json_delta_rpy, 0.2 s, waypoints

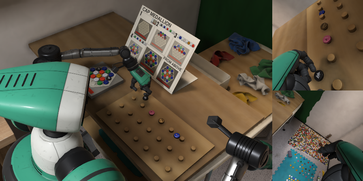R 409 -422 1225, 0 0 -100, 100 0 0, 96, tips 15 -12 123, 21 106 124, 4 106 125, -13 107 122, -28 104 102. L 535 234 896, -1 2 -100, -35 94 2, 23, tips 17 -20 106, 17 -74 108, 6 -43 74, -10 -40 66, -22 -39 60. Base. Camera -70 -586 1914, 41 58 -70, 82 -57 0

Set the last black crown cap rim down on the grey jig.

{"right": {"position": {"x": -0.3, "y": -0.4, "z": 0.6}, "rotation": {"roll": 0.0, "pitch": 0.2, "yaw": 0.0}}, "left": {"position": {"x": 15.3, "y": -22.3, "z": -10.5}, "rotation": {"roll": -0.1, "pitch": -0.3, "yaw": 0.6}, "thumb": {"thumb_x": -0.2, "thumb_y": 0.6, "thumb_z": 0.7}, "index": {"index_x": 0.0, "index_y": -0.1, "index_z": 0.0}, "middle": {"middle_x": 0.0, "middle_y": 0.0, "middle_z": 0.1}, "ring": {"ring_x": 0.0, "ring_y": 0.1, "ring_z": -0.1}, "little": {"little_x": 0.7, "little_y": -0.2, "little_z": -1.8}}, "base": {"forward": 0.2, "left": 0.4, "turn_left": -0.1}}
